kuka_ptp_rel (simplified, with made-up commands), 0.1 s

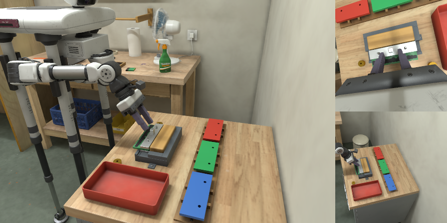R joints 115 104 -77 125 -77 59 10, 603 -285 95, 55 3 -83, 5 -100 0, 36. Torso joints 551. Base. Camera 923 -956 522, -30 84 -46, 94 33 -2

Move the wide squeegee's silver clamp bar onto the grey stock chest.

; hold
